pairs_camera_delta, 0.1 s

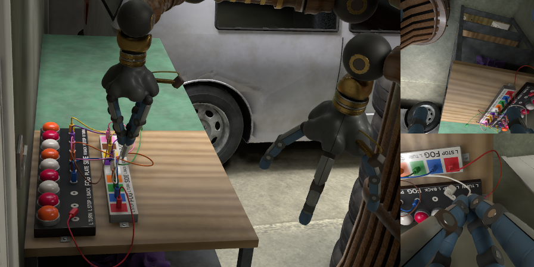R -176 3 1458, -13 90 41, -63 25 -74, 0, tips 0 -8 183, 11 1 184, 0 10 184, -10 1 181. L 231 96 1199, -18 80 57, -36 49 -79, 195, tips 0 110 179, 110 0 179, 0 -110 179, -110 0 179. Base. Camera 885, 10 -90 -42

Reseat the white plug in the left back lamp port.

R: position x=+20 y=+2 z=-4 rotation rx=-0.9 ry=+8.4 rz=+3.2 thumb thumb_x=+0 thumb_y=+16 thumb_z=-8 index index_x=-21 index_y=-1 index_z=-11 middle middle_x=+0 middle_y=-21 middle_z=-11 ring ring_x=+18 ring_y=-1 ring_z=-10 | L: position x=+0 y=+0 z=+0 rotation rx=-0.1 ry=+0.0 rz=+0.0 | base forward=+0 left=+0 turn_left=+0.0
